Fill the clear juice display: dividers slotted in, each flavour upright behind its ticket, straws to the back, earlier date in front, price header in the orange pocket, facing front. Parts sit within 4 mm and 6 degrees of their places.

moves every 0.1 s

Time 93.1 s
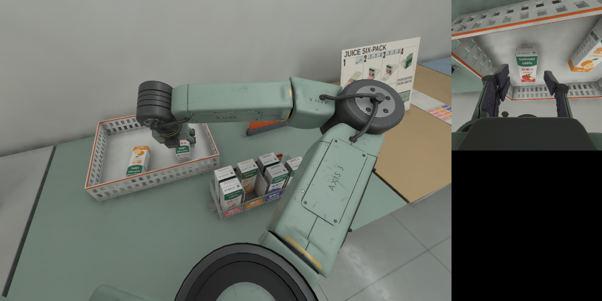C548 R461601353492587549401500484066e556548315 E515548

hold
hold
hold
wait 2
R500512499500498500500
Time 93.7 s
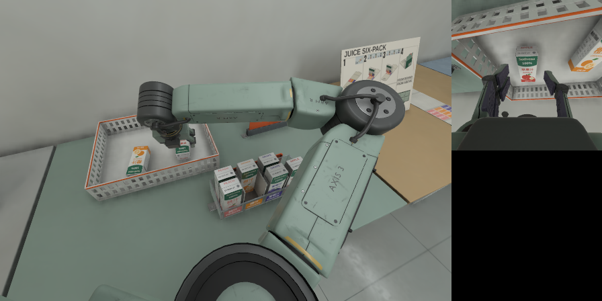C548 R461602353492587549401500483066e556548315 E515548

R500523498500495500500
R499527502
R498524507500498500500
R498521510
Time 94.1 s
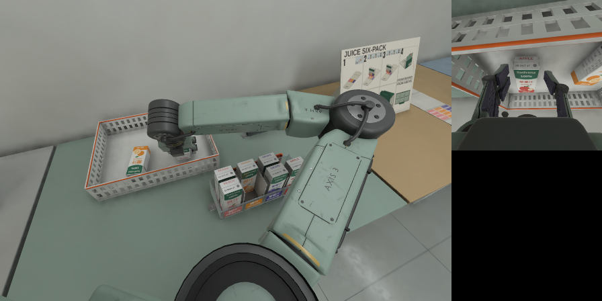C548 R460611354490587549402500479066e557553317 E515548

R498518509
R499511506
hold
hold
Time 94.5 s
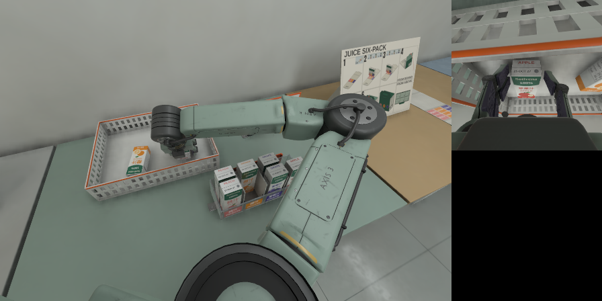C548 R460616357489587549402500479066e556556318 E515548

R500499500500500500477
hold
hold
hold
